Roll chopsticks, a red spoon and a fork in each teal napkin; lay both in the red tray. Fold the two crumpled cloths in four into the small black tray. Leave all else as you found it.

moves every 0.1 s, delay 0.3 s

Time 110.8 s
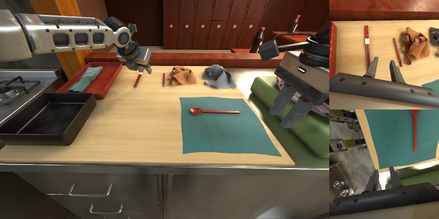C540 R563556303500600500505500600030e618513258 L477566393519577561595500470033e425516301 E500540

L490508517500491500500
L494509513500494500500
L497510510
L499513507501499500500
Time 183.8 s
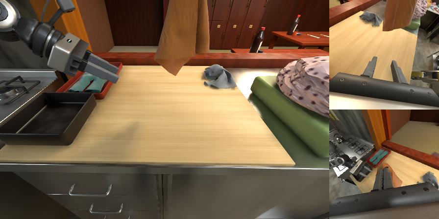C540 R514484340443554562574500567002e597488268 L468543334578558523528500404040e378524268 E500540

R496503512500516500500e483483496 L500497493503493493500
R496503511499515500500 L499497493503493493500
R497503509499515500500 L499497494503494494500
R497503509500515499500 L500498496503494495500
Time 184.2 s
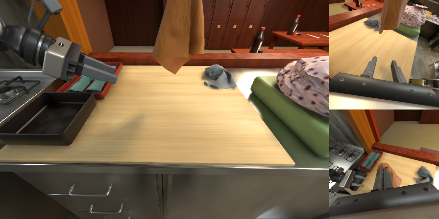C540 R513486345458555572586500551002e590482267 L468542331581550531536500407040e374526261 E500540

R496503508500514499500 L500498497503494495500
R495503507499513500500 L500498498503494495500
R496502508500513500500 L501499498502494495500
R496502508500514500500e474490499 L503498498503493494500
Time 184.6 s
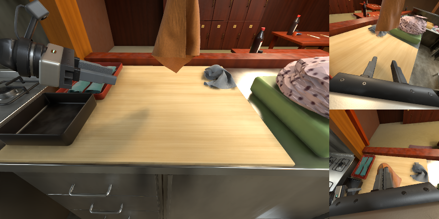C540 R512487349475556579595500531002e582477267 L468541329581541541545501411040e372528256 E500540

R495503507500515500500e471490499 L503498498504493494500
R494503507500515500500e469493501 L502498498504493495500
R494503507499516500500e468495503 L503498498504492495500
R495503508499516500500e468497504 L504498498504492495500
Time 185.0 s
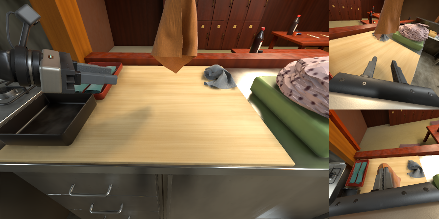C540 R510488352491556582599500511002e571473267 L468540328580533551554500416040e371529252 E500540

R495503507500515500500e468500505 L504498498504493495500
R495503507500514500500e469502504 L504500498503494495500
R495502506500513500500 L504499499503494495500
R496502505500513500500 L504498499504494496500
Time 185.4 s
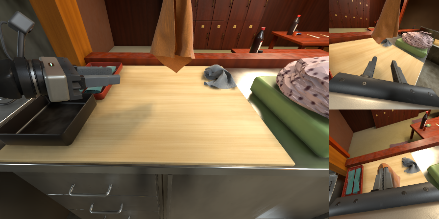C540 R507490356511557581599500487002e557472269 L470539327576524561563501422040e370530251 E500540

R496503505500511500500 L504498499504494497500
R497502505500509499500 L503498499503495497500
R498501504500508500500 L502498500503496497500
R498501502500506500500 L501499500502497498500
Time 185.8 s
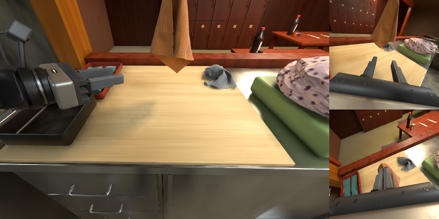C540 R505491358527557577594500466002e545474272 L472539326571515569570500428040e370533252 E500540

R498501501500503500500 L501499500501498499500
hold
hold
L500500500
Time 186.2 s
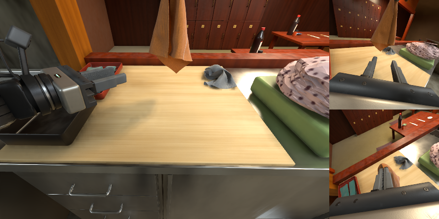C540 R504491359534558574591500458002e539476273 L473538326568511573573500432040e371535254 E500540

hold
hold
hold
hold
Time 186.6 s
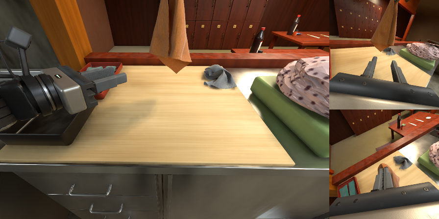C540 R504491360534558574591500458002e539476273 L473538326568511573573500432040e371535254 E500540

hold
hold
hold
hold
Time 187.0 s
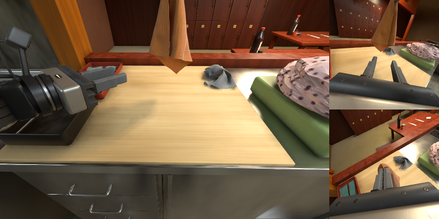C540 R504491360534558574591500458002e539476273 L473538326568511573573500432040e371535254 E500540

hold
hold
hold
hold
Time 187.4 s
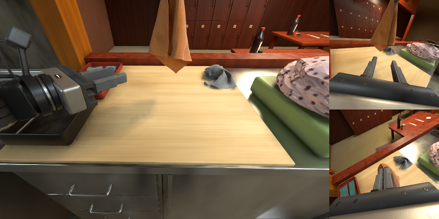C540 R504491360534558574591500458002e539476273 L473538326568511573573500432040e371535254 E500540

hold
R500499500
R500495500e498496500 L500496500e500496500
R500489500e498488500 L500488500e500489500
R500481500e499482500 L500481500e500482500
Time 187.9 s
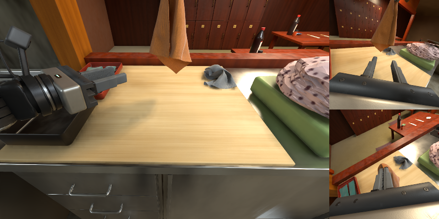C540 R504491360534558574591500458002e539476273 L473538326568511573573500432040e371535254 E500540

R500475500e498480500 L500476500e500478500
R500475500e498480500 L500476500e500478500
R500479500e499480500 L500479500e500479500
R500480500e499480500 L500479500e500480500
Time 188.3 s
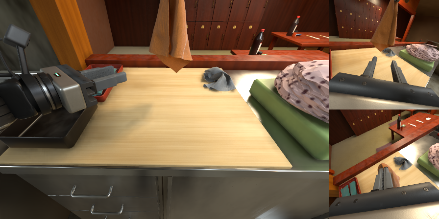C540 R504490360534557574591500458002e538475273 L473537326568510573573500432040e371533254 E500540

R500481500e500480500 L500480500e500481500
R500481500e500480501 L500481500e500481500
R500481500e500480501 L500481500e500480500
R500481500e500480500 L500482500e500480500
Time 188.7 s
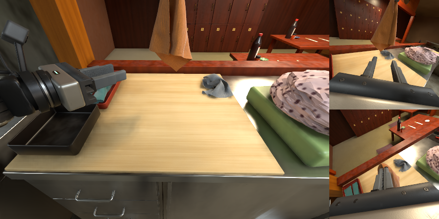C540 R504489360534558574591500458002e538475273 L473536326568511573573500432040e371533254 E500540

R500485500e501480500 L500485500e500482500
R500493500e502486501 L500492500e500489500
hold
hold
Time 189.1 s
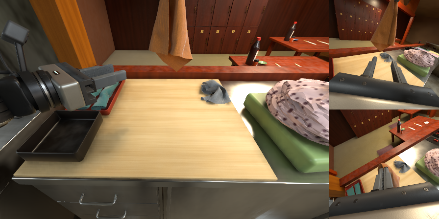C540 R504490360534558574591500458002e538476273 L473537326568511573573500432040e371534254 E500540

hold
hold
hold
hold
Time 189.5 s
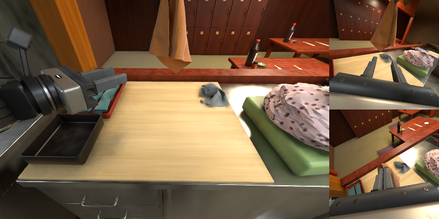C540 R504491360534558574591500458002e539476273 L473538326568511573573500432040e371535254 E500540

R500499499 L501500500501501499496
R501498497500499500500 L502500500502503498500
R501497495500498500500 L503499501503505497500
R501496494500497500500 L504498501504507496500
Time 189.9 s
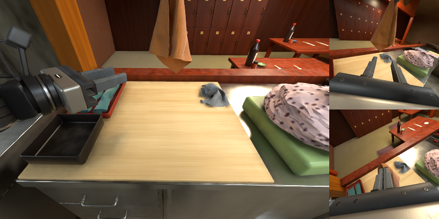C540 R504491360534558574591500458002e539476273 L473538326568510573573500432040e371535254 E500540

R501495493500497500500 L505499501504509495500
R502494492500496500500 L506499502505510495500
R502494491500495500500 L507499502505511494500
R503494491500495500500 L508499501505512493500
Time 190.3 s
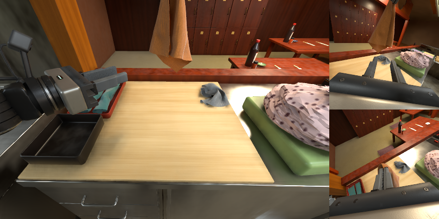C540 R505489357531557576592500462002e542474271 L474538327575502566566500425036e371537254 E500540

R502494490499496500500 L508499502505512493500
R502493490500496500500 L507499503505511493500
R502494490500495500500 L507499503504511493500
R503495491500495500500 L507499503504511493500e516534509
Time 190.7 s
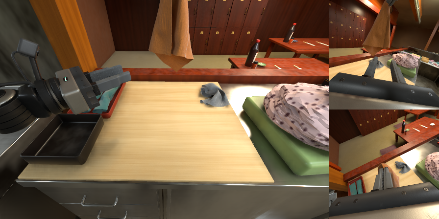C540 R506487353526558578595500468002e548471269 L478537327585490551552500414036e373549256 E500540

R502494491500496500500 L508499503503510492500
R501495491500496500500 L508499503503510492500
R502494491499495500500 L509498503503511493500
R503494491500495500500 L511499504502512493500
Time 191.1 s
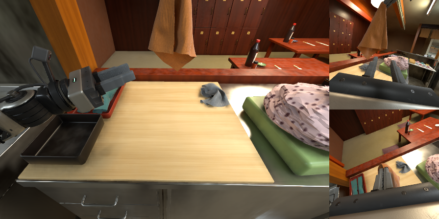C540 R506485349521557579597500474002e553469266 L480537328590479538539500408036e380564260 E500540

R503494490500495500500e511496491 L512498505502512492500
R502494490500495500500 L512498505502512492500
R502494491500495500500 L511498504502511493500
R502494492500496500500 L511499504501510493500
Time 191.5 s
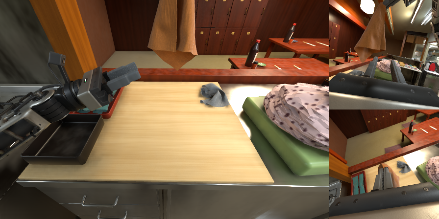C540 R507482345515557581598500482002e558468263 L485537330592466519520500402036e389573266 E500540

R502495492500496500500e511503502 L510500504500509494500
R501496493500497500500e510504504 L508499504500508495500
R501497496499498500500 L506499503500506496500
R500498497499498500500 L503499502500504498500
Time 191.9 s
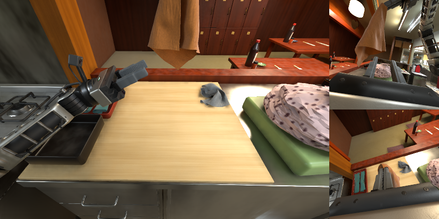C540 R508479341509557581599500489002e563468261 L490536332590457504505500400036e398577273 E500540

R500499498 L501500501500502499500
L501500500
hold
hold
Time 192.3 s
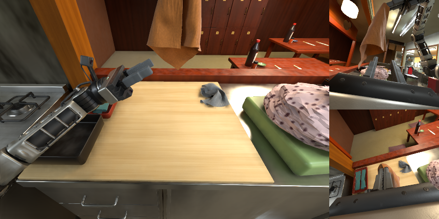C540 R508479339507558581600500491002e565468262 L492536333588453498498500400036e402578276 E500540

hold
hold
L505499501500501500493
L510498501500502499500
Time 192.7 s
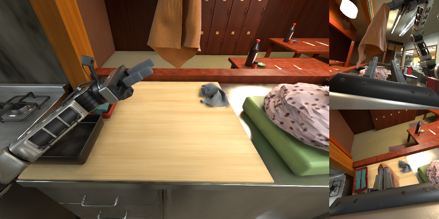C540 R508478339507558581600500491002e565468262 L492536333588453498498500400036e402578276 E500540

L516496502500503498497
L520494502500504498500
L520492502500505498500
L517492501500504499500
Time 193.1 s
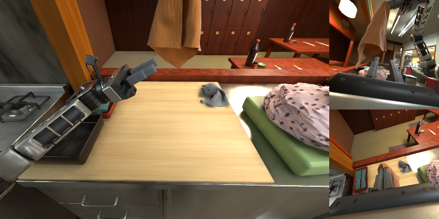C540 R508478339507558581600500491002e565468262 L497535333587451495495500400027e406578279 E500540

L512492501500503499500
L508491501500502500500
L506489501
L505487500500501500500
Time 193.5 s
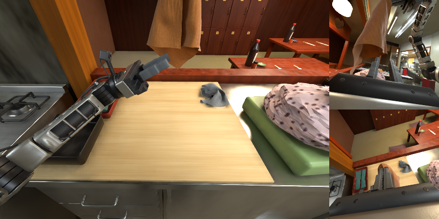C540 R508478339507558581600500491002e565468262 L503531334586450490489500401027e412577284 E500540

L504487500500502500500
L503489500
L502491500
L501494500
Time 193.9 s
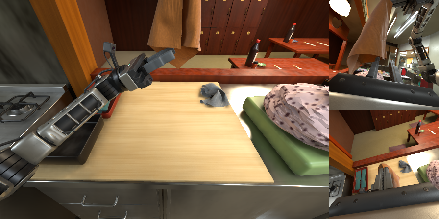C540 R508478339507558581600500491002e565468262 L505526334586450488487500401027e414575287 E500540

L501497500
hold
L500500500
hold
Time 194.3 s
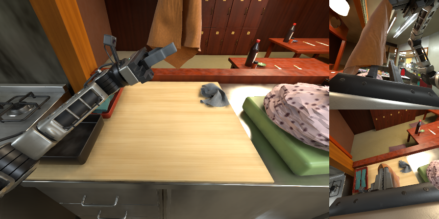C540 R508478339507558581600500491002e565468262 L506524334586450488487500401027e414573288 E500540

L500500500500501500493
hold
L500500500500500500493
hold
L500500500500500500496
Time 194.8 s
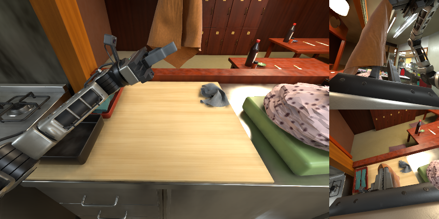C540 R508478339507558581600500491002e565468262 L506524334586450488486500401012e414573288 E500540

hold
L500500500500500500497
hold
hold
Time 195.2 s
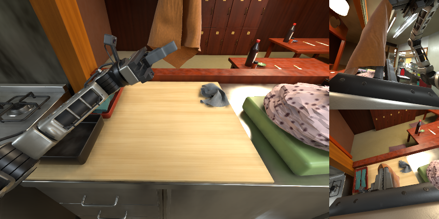C540 R508478339507558581600500491002e565468262 L506524334586450488486500401006e414573288 E500540

hold
L500500500500500500497
hold
hold
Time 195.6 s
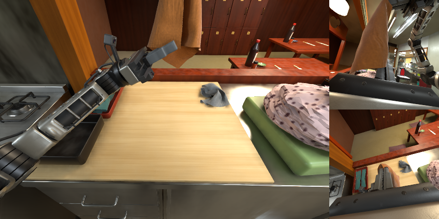C540 R508478339507558581600500491002e565468262 L506524334586450488486500401002e414573288 E500540

L500500500500500500504
hold
hold
hold
hold
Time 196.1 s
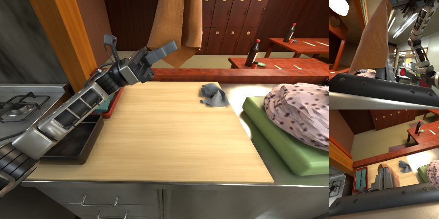C540 R508478339507558581600500491002e565468262 L506524334586450488486500401002e414573288 E500540

hold
hold
R500502499500499500500 L497502499500498501500
R500505498500498500500 L494505498500496502500
R500510497499497500500 L490508497500493504500
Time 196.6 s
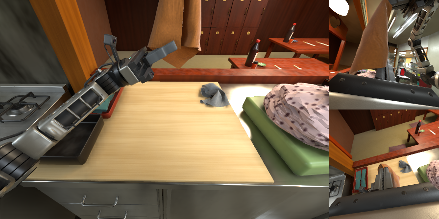C540 R508478339507558581600500491002e565468262 L506524334586450488486500401002e414573288 E500540

R500514496498496500500 L486510496500490506500
R500516495498494501500 L483512496500488507500
R500516494498493500500 L482513495500487507500
R500517494497494500500 L483512496499487507500
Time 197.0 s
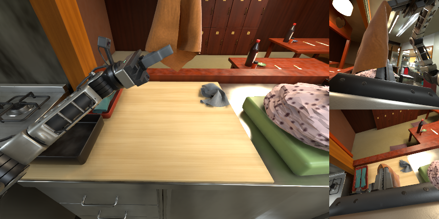C540 R508483338503559581600500497002e568469262 L501528332590456499499500400002e407574283 E500540

R500516495497494500500 L483510496499488508500
R500515495497494500500 L484508496499489508500
R501514495498495500500 L485507496499489507500
R502514495498495500500 L485506496498489507500
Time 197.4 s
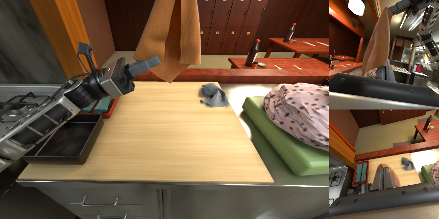C540 R508490336495562578600500506002e574471263 L493532331593467516517500402002e394571274 E500540

R503513495498495500500e511504499 L485505496497489507500
R503513495498494499500 L486505496497488507500
R503513495498494499500 L486504496497488507500
R504514496497494500500 L487503497497489508500
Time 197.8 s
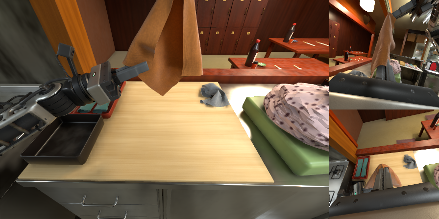C540 R509495334490564576599500513002e579474263 L488535329592476531532500405002e384564267 E500540

R504515497497494500500 L489503499496490508500
R504515497497494499500 L491502500496490507500
R504513498498495499500 L491501500496490506500
R504513498498495499500 L491501500496490506500
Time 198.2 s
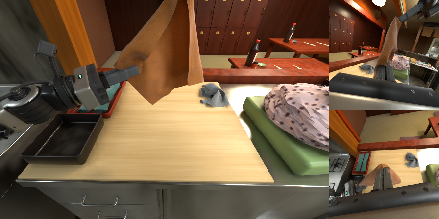C540 R510502332484567572598500522002e585477264 L482536328588488547547500412002e376551261 E500540

R504514498498495499500 L491501501496490506500
R504515498497494499500e505505502 L492501501495490507500e498474495
R505516499497494499500 L493501500494490507500e499476496
R506516499497493499500 L494502500493491508500e501478499
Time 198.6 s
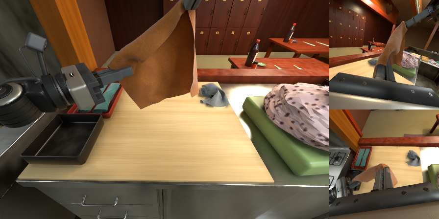C540 R512508331478570568595500530002e589480266 L478536328579500562562500421002e372536258 E500540

R507516499497493500500 L496501500493494508500e502480500
R506516500497494499500 L498501501492497508500e503479501
R506515501497494499500 L499500502492500507500
R505515502498494499500 L500500503492503507500
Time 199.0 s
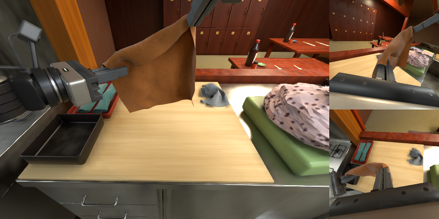C540 R515515330473573563592500540002e594484266 L475537328571516569570500428002e372526257 E500540

R505514503498495499500 L501500505493506507500
R505512505498495498500 L501499506494507507500e512459499
R504510505498496499500 L499499507495506506500e513460498
R504508504498497499500 L499498506496505505500e510473499
